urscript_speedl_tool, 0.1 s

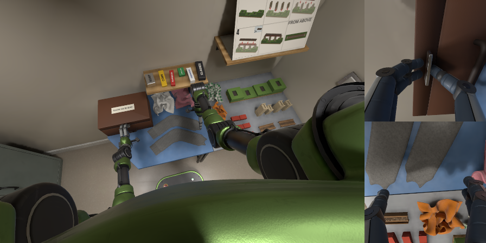R 105 926 447, 0 100 0, -24 0 97, 126, tips 0 -75 146, 12 74 147, -12 74 147. L -368 898 365, -24 11 97, 2 99 -11, 9, tips 0 15 145, 12 -11 145, -12 -11 145. Base. Camera 1027, 0 91 41, 100 0 0

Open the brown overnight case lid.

speedl(in_tool([0.000, 0.000, 0.000, 0.00, 0.00, 0.00]), a=5) # right
rq_move(0) # right
set_thumb([0.000, 0.000, 0.000]) # right
set_index([0.000, 0.000, 0.000]) # right
set_middle([0.000, 0.000, 0.000]) # right
speedl(in_tool([0.002, -0.018, -0.001, 0.00, 0.00, 0.00]), a=5) # left
rq_move(231) # left
set_thumb([0.000, 0.000, 0.000]) # left
set_index([0.000, 0.000, 0.000]) # left
set_middle([0.000, 0.000, 0.000]) # left
set_base([0.000, 0.000, 0.00])
